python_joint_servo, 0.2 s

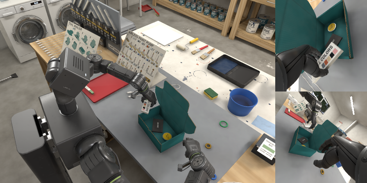R joints 30 76 -36 110 120 -44 -54, 471 -249 198, 17 33 -93, 43 82 37, 34, tips 13 16 104, 17 62 105, 4 62 105, -10 63 102, -23 64 92. L joints 74 46 -84 111 59 -71 15, 504 145 137, -1 35 -94, -66 70 27, 41, tips 12 -16 104, 17 -71 107, 3 -67 106, -11 -67 102, -23 -69 92. Torso joints 788. Base. Camera 9 -597 1089, 36 62 -69, 86 -51 0
right.servo_j([0.521, 1.322, -0.635, 1.922, 2.096, -0.768, -0.939])
right.gripper.move(0.034)
right.move_thumb(0.013, 0.016, 0.104)
right.move_index(0.017, 0.062, 0.105)
right.move_middle(0.004, 0.062, 0.105)
right.move_ring(-0.010, 0.063, 0.102)
right.move_little(-0.023, 0.064, 0.092)
left.servo_j([1.292, 0.797, -1.473, 1.929, 1.037, -1.244, 0.259])
left.gripper.move(0.041)
left.move_thumb(0.012, -0.016, 0.104)
left.move_index(0.017, -0.071, 0.107)
left.move_middle(0.003, -0.067, 0.106)
left.move_ring(-0.011, -0.067, 0.102)
left.move_little(-0.023, -0.069, 0.092)
torso.move(0.788)
base.move(0.000, 0.000, 0.000)

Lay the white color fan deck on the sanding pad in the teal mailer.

right.servo_j([0.519, 1.322, -0.635, 1.922, 2.098, -0.767, -0.941])
right.gripper.move(0.033)
right.move_thumb(0.012, 0.016, 0.104)
right.move_middle(0.004, 0.063, 0.105)
right.move_ring(-0.010, 0.062, 0.102)
right.move_little(-0.024, 0.064, 0.092)
left.servo_j([1.299, 0.646, -1.546, 1.966, 0.775, -1.245, 0.645])
left.gripper.move(0.026)
left.move_thumb(0.011, -0.032, 0.101)
left.move_middle(0.004, -0.052, 0.102)
left.move_little(-0.023, -0.068, 0.092)
